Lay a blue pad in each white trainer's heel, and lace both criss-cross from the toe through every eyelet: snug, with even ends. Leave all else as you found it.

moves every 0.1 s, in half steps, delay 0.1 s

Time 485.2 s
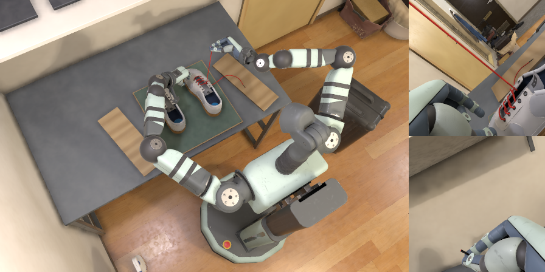C569 R528781442404526490489500599000t512536605i514544606m505538554r492536548e645764424 L504831436523595520436531430009t513476604i513445605m505463563r492466556e477782340

R566526555501498498500
R574534564505492497500
R575540567509486495500
R567550563516480493500
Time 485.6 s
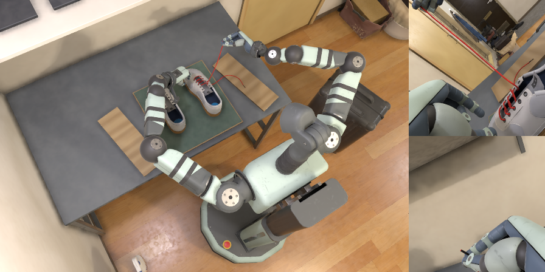C569 R541787454405528487486498599000t512536605i514544606m505538554r492536548e657772424 L504831436523595520435531430009t513476604i513445605m505463563r492466556e477782340

R556560552522474489500
R534576531523472488500
R515588510523472488500
R501600493524472486500e490534512
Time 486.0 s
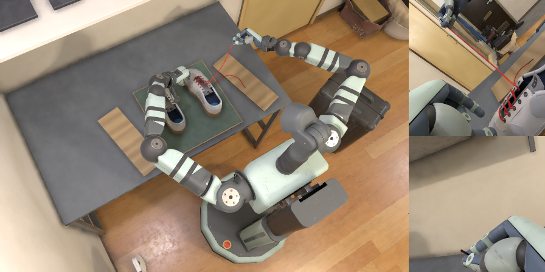C569 R551801463411537475468485594000t512536605i514544606m505538554r492536548e667782422 L504831436523595520435530430009t513476604i513445605m505463563r492466556e477782340

R493602484524472486500e478536518
R491598482523472488500
R494588485523472488500
R500574487523472488500
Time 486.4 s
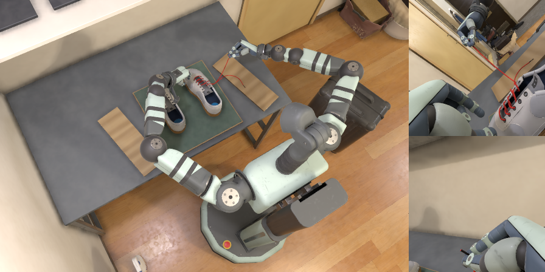C569 R550822460421550466448474582000t512536605i514544606m505538554r492536548e664789425 L504831436523595520435530430009t513476604i513445605m505463563r492466556e477782340

R505556488523472488500
R509544489524470486500
R512536492523472488500
R514530493523472488500
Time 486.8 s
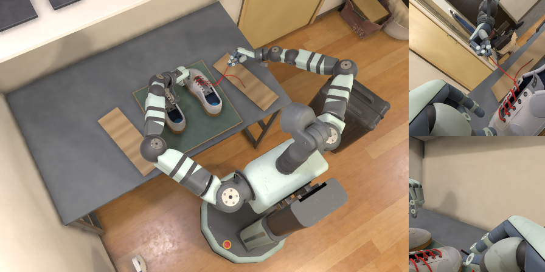C569 R552834458434563460430468564000t512536605i514544606m505538554r492536548e660791427 L504831436523595520435530430009t513476604i513445605m505463563r492466556e477782340

R514526493523472488500
R513522490523472488500
R516522487524472486500
R516524484524472486500
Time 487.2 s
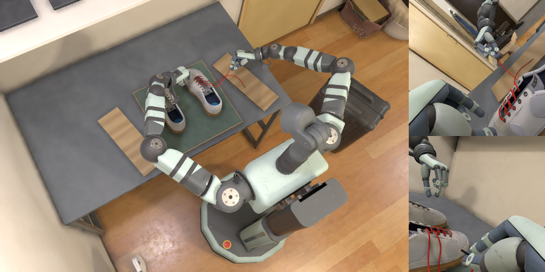C569 R555841457448575459417465543000t512536605i514544606m505538554r492536548e656789428 L504831436523595520435530430009t513476604i513445605m505463563r492466556e477782340

R514524483523472488500
R515524479523472488500
R515524476523472488500
R514524473523472488500
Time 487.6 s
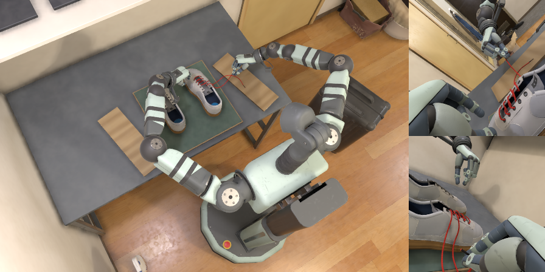C569 R558846454461585463408467523000t512536605i514544606m505538554r492536548e653785429 L504831436523595520435530430009t513476604i513445605m505463563r492466556e477782340

R513526469524472486500
R513526469524472486500
R510530469524472486500
R509534471523472488500
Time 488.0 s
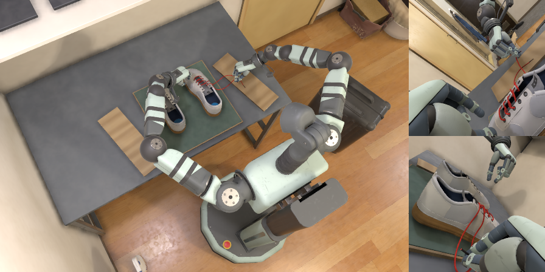C569 R562853448478594474403476496000t512536605i514544606m505538554r492536548e650780429 L504831436523595520435530430009t513476604i513445605m505463563r492466556e477782340

R507538469523472488500
R506544468521472487500e463490503
R503544468523472488500e459496505
R500546469523472488500e455496504
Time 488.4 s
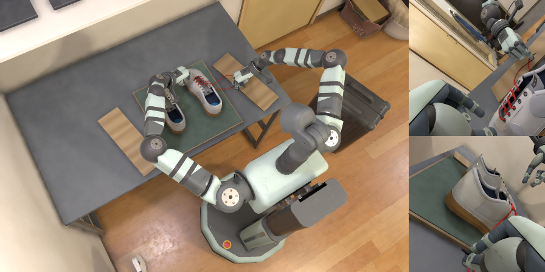C569 R563861443490599486405487473000t512536605i514544606m505538554r492536548e643777429 L504831436523595520435530430009t513476604i513445605m505463563r492466556e477782340

R500544472522474489500e453496503
R499534479516480490500e462498502
R500520484511488493500
R501508493
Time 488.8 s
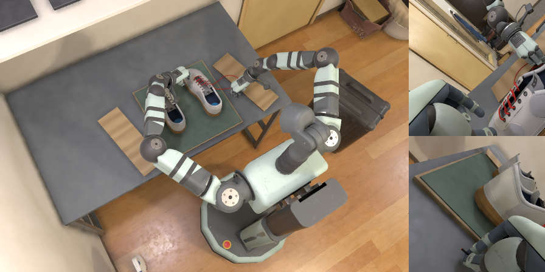C569 R563869438499600498410498457000t512536605i514544606m505538554r492536548e635776430 L504831436523595520435531430009t513476604i513445605m505463563r492466556e477782340

hold
R501498498
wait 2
Rt500503499i500499500
Rt500487502i499515502m500499502r500500501
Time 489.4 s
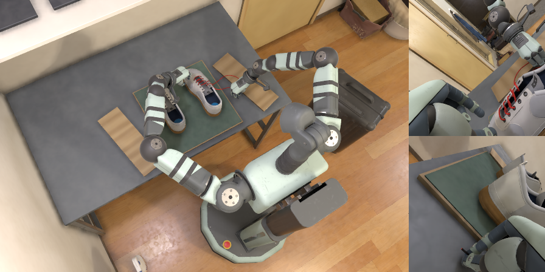C569 R564870438500600500410500456000t512536605i514544606m505538554r492536548e634776430 L504831436523595520435531430009t513476604i513445605m505463563r492466556e477782340

Rt499473502i497533501m500499505r500499503
Rt501461500i499537500m500500505r500499505
Rt501468498i500534496m500500505r500499505
Rt501476496m500500502r500499504
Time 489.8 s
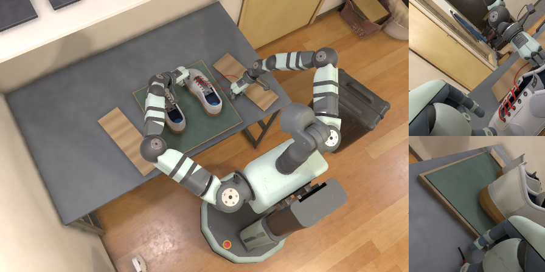C569 R563870438500600500410500456027t512513607i512568608m506537558r492535551e634776430 L504831436523595520435531430009t513476604i513445605m505463563r492466556e477782340

Rt500485496i500515496m500500503r500499503
Rt500488496i501515495
Rt500491497i501516495
Rt500492497i501518494
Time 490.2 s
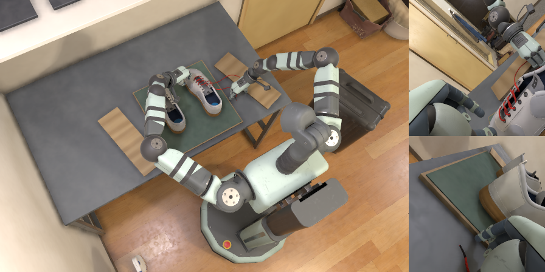C569 R564870438500600500410500456053t513492604i513579607m505537562r492533555e635776430 L505831436523595520435530430009t513476604i513445605m505463563r492466556e477782340

Rt499494498i501519493
Ri501521492
Rt499498499i501522491
Rt500502501i501522491
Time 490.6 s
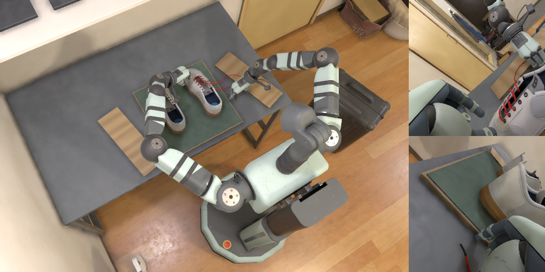C569 R565871438500600500410500456061t513485602i513581606m505537562r492533556e635776430 L505831436523595520435530430009t513476604i513445605m505463563r492466556e477782340

Rt500506502i500518492
R491494492t500512503i499501498
R492492494t500514499i499494495
R497486500t500516493i499489492
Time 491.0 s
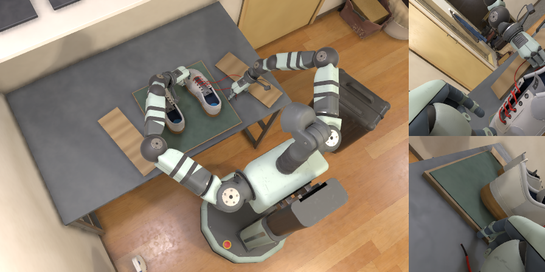C569 R565871438501600500410500456062t513486602i514585605m505537562r492533556e635776430 L505831436523595520435530430009t513476604i513445605m505463563r492466556e477782340

R505482507500498500500t500513488i500488488
R511476512t500510489i500489491
R511470515500496500500t501510493i501490495
R514464517t501510497i501490499
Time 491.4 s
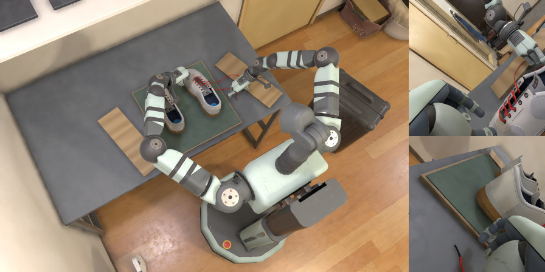C569 R564867439500600500411500455033t513508594i513570593m505537562r492533556e635774429 L504831436523595520436531430009t513476604i513445605m505463563r492466556e477782340

R516460521500496500500t501510499
R522464526500496500500t500504500i501495500
R524472533500494500500i501496500
R524488533500494500500
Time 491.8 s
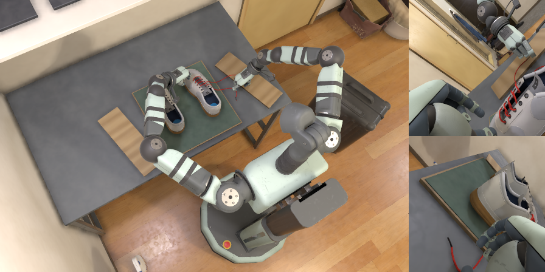C569 R567861443500600500412500453018t514518591i514560592m505537562r492533556e638770428 L504831436523595520435531430009t513476604i513445605m505463563r492466556e477782340

R523504532500494500500t500501500
R521514525500496500500t501504500
R515512520t501501499i500499499
R511510512500498500500t500502499i500496499m500500499r500500499
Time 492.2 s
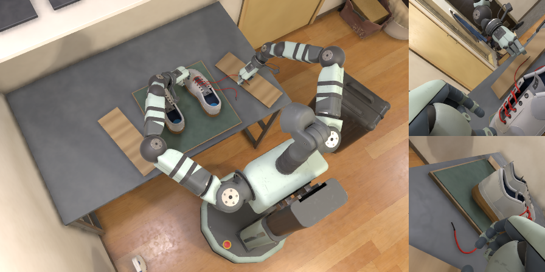C569 R573860451500600500414500449015t514519591i515557592m505537562r492533556e638771428 L504831436523595520435531430009t513476604i513445605m505463563r492466556e477782340

R508506506i499500500m500499500r500501500
R505502504i500499500
Rt500501500i500502500
Ri500501500
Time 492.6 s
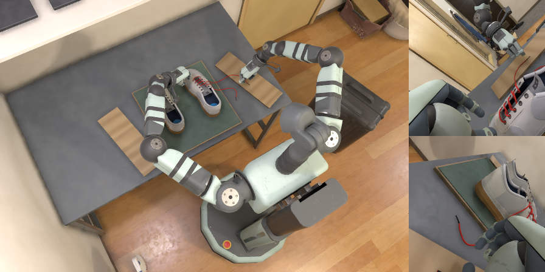C569 R574861453500600500415500448012t514521590i514556591m506536562r492534555e638773429 L504831436523595520435530430009t513476604i513445605m505463563r492466556e477782340

Rr500499500
hold
R501502498500496500500t500503500i500497500
R503504500500490500500t500502500i500498500m500500499r500500499
R506512502500482500500t501504499i501496499m500500498r500500498
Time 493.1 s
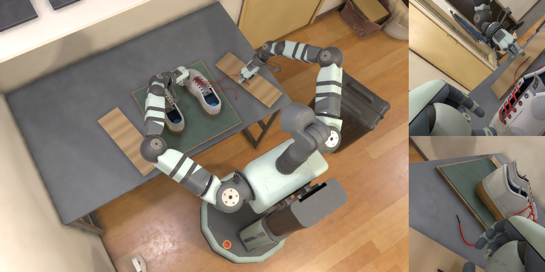C569 R575862453500600500416500446010t514523590i514555591m506536562r492533556e638773429 L504831436523595520435531430009t513476604i513445605m505463563r492466556e477782340

R511520506502474501500t500502500i500499500m500501500r500501500
R513526506502468501500t500501500i500498500
R515526507501464498500t500502499i500497499m500500498r500501498
R512524505500468500500t500498500i500500501m500500501r500500501
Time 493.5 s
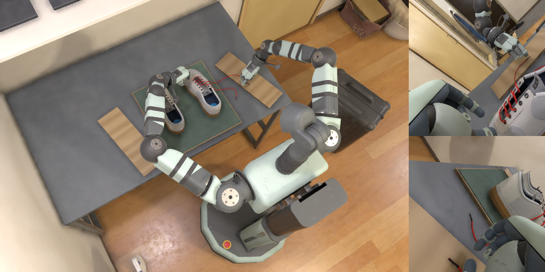C569 R577866455499600500428499431007t514525590i515553591m506537562r492534555e633776430 L504831436523595520435530430009t513476604i513445605m505463563r492466556e477782340

R507524504500478500500t500500501i500501501
R506524499500488500500t500499501i500502501
R503520497
R501512498
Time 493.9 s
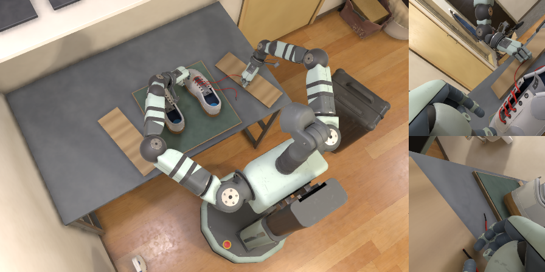C569 R578872456500600500438500421007t514525590i515554592m506537562r492534556e627780431 L504831436523595520435530430009t513476604i513445605m505463563r492466556e477782340

hold
R501500498
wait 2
R501500498i499500500
R501502498
R501504498
hold
R501504498
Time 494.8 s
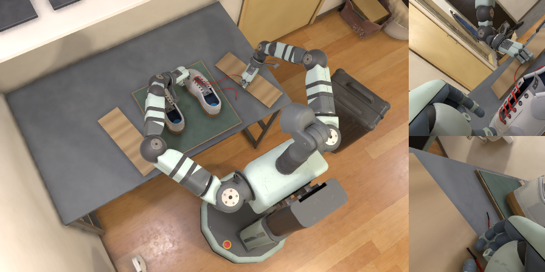C569 R578873456499600500438500421008t514525590i515554591m506537563r492534556e627782432 L504831436523595520435531430009t513476604i513445605m505463563r492466556e477782340

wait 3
Ri499501501
hold
Ri499501502
Rt501501501
R501504498
R501506498
R501508498
hold
hold
Rt500503500i500497501
Rt500504500i500495501
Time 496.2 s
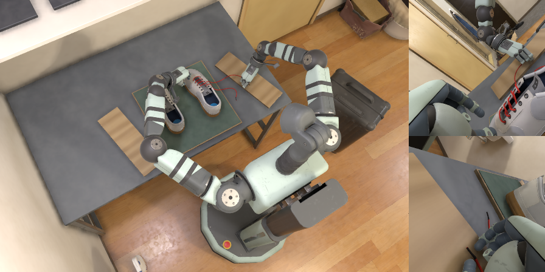C569 R578873456499600500438500421007t514525591i515553591m506537563r492534556e626782432 L504831436523595520435531430009t513476604i513445605m505463563r492466556e477782340

hold
Rt500503500i500495500
Ri500495500
Rt500502500
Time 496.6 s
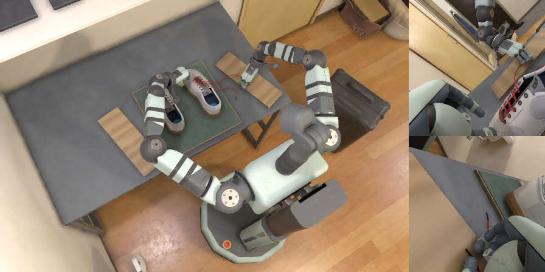C569 R577873455499600500438499421003t514528591i515550591m506537563r492534556e626782432 L504831436523595520436531430009t513476604i513445605m505463563r492466556e477782340

Rt500503500i500496501
Rt500503500i501496501
Rt500504500i501495500
Rt500504500
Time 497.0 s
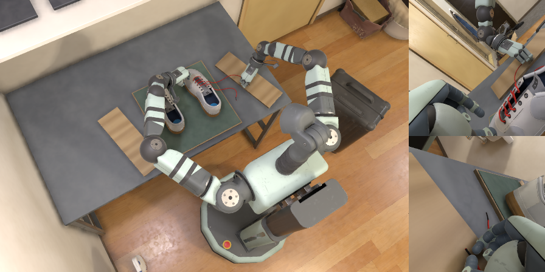C569 R577873455499600500438499421000t515531591i516547592m506537563r492534556e626782432 L504831436523595520436531430009t513476604i513445605m505463563r492466556e477782340

Rt500504500i500495500
Rt500504500
Rt500504500i500496500
Rt500504500
Rt500505499i501495499
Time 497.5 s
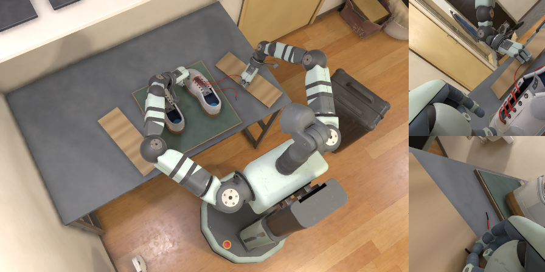C569 R577873456499600500438499421000t514534591i516545592m506537563r492534556e626782432 L504831436523595520435531430009t513476604i513445605m505463563r492466556e477782340

Rt500503499i500497499
Rt501503498m500500499r500500499
Rt501505496i501494497m500500497r500500497
Rt501507496i501493496
Rm500500497
Rm500500497r500500498
Rr500500498
Rm500500497r500500498
Rr500500498
Rm500500497r500500498
R504502498r500500498 L501498498
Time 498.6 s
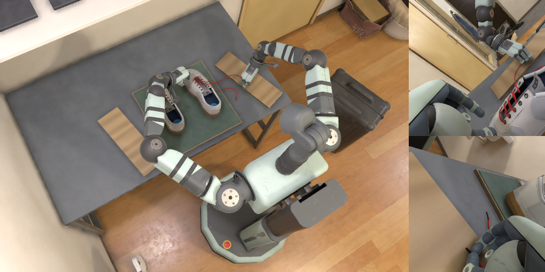C569 R578873456499600500438499421000t514534590i516545591m506537556r492534551e626782432 L504831436523595520435531430009t513476604i513445605m505463563r492466556e477782340

R504494498m500500498r500500498 L500496497500498497500
R500478500497504500500m500501498r500501498 L499492494501494493500
R490460502490510502500 L499488492500492487500
R482446503482516506500 L497484487501490483500
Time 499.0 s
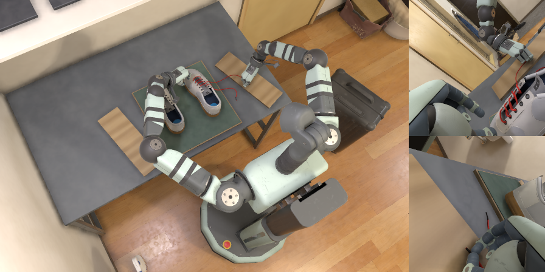C569 R578872456500600499437499422000t514534591i516545591m506537554r492534548e627781431 L504830436525595520437532429009t513476604i513445605m505463563r492466556e477782339

R475440505478522508500r499501499 L499482486502488478500
R474440507475526508500 L496482486501486477500
R474442507472528508500 L496480486501486477500
R476444506472526508500 L497480485501486477500
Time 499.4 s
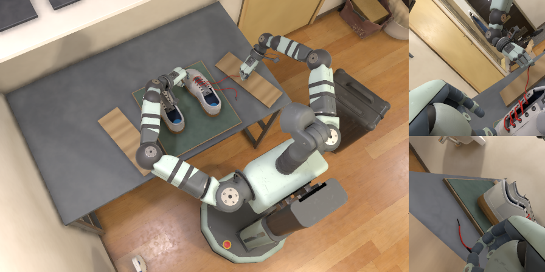C569 R573860457494599485427485433000t514534591i516545592m506538553r491536547e631782432 L504827434536590523449540424009t513476604i513445605m505463563r492466556e473785334

R478448505472526508500 L497480485502486476500
R479450503474526510500 L497482485502484476500
R482454503474526510500 L497480485502484476500
R482454503472526508500 L499480486501486477500
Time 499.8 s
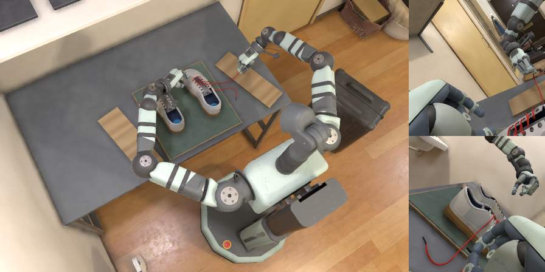C569 R568849458483593468418469453000t514534591i516545592m506538553r491536547e636786432 L503823431549583528464548420009t513476604i513445605m505463563r492466556e470789327

R482458503472526508500 L496480486502486478500
R483458504472528508500 L496480486501486477500
R485458503472528508500 L499480486502486476500
R484456500474526510500 L500480487502486476500
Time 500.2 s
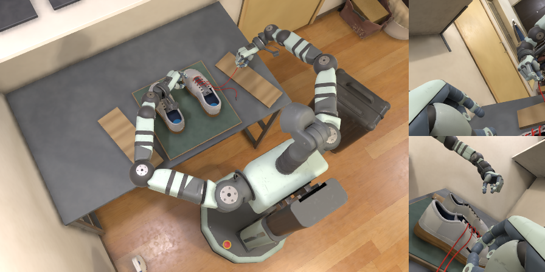C569 R563840459471584455413457476000t514534591i516545592m506538553r491536547e641791432 L502818429558574534481553417009t513476604i513445605m505463563r492466556e468793321

R483458499474526510500 L500482487501486477500
R481458498474526510500 L500480487501486477500
R480458496472526508500 L500480487501486477500
R478458495472526508500 L500480490502486478500e497522485
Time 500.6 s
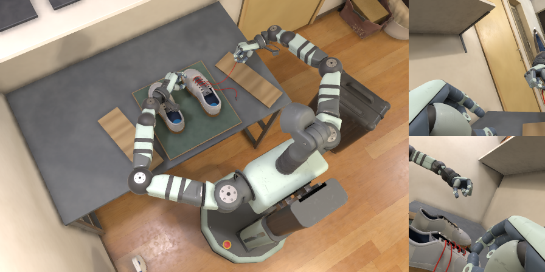C569 R559830459456572447414449502000t514534591i516545592m506538553r491536547e647795431 L503814426566563540499555416009t513476604i513445605m505463563r492466556e467796315

R477456494472528508500e525532495 L502480491502486476500
R478456492474528510500e526532493 L504482493502486476500
R476456491475526508500 L505480494501486477500
R475456490474526510500 L505480494501484477500
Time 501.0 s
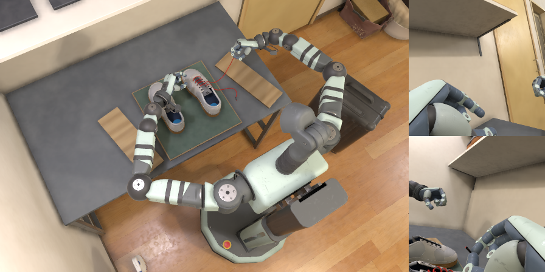C569 R554822459443560444419447525000t514534591i516545592m506538553r491536547e654800430 L503810425571553547514554417009t513476604i513445605m505463563r492466556e466800311

R475456487474526510500 L505480494501484477500
R473456486472528508500 L507480495502486476500
R472454484472526508500 L507480498503486477500
R470456483472526508500 L508480499502486478500
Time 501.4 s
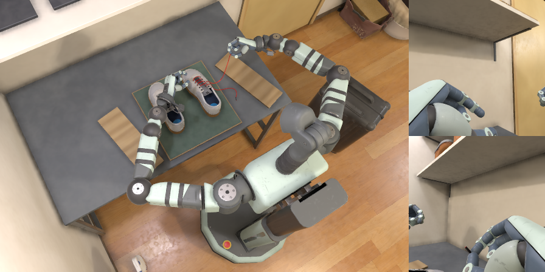C569 R548812457428544446431451553000t514534591i516545591m506538553r491536547e658803428 L504806425574539555533550420009t513476604i513445605m505463563r492466556e466802308

R470454483474526510500 L510478500501486477500
R470454483475526508500 L512478502501486477500
R468454482474528507500 L514480501501486477500
R468454479472528508500 L516480503501486477500
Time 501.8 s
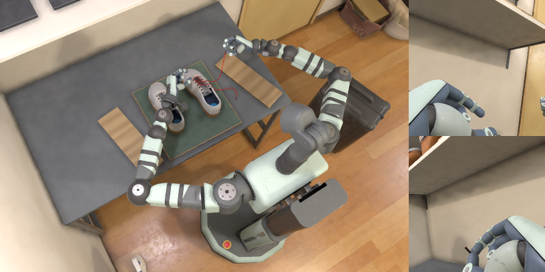C569 R541802454416529454445459573000t514534591i516545591m506538553r491536547e659804427 L506801425573527563549544424009t513476604i513445605m505463563r492466556e466803308

R468456479474528510500 L515478504501484477500
R470454480474526510500 L515476507503484477500
R468452482474526510500 L518478510503486477500
R467452480472528508500 L518480510501486477500
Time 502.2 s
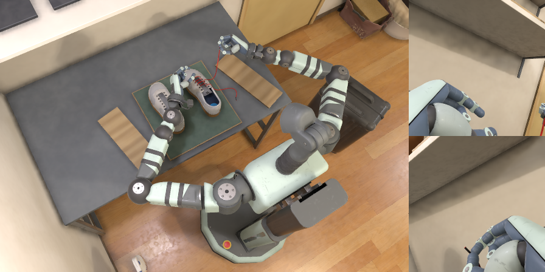C569 R534792450407516466463472589000t514534591i516545591m506538553r491536547e656803428 L508796427569514570563535431009t513476604i513445605m505463563r492466556e466804310

R467454480474528507500e452488515 L518478510501486477500
R468452479475526508500 L519476508501486477500
R468452479475526508500 L521476509501486477500
R474450481478522508500 L521476509501484477500
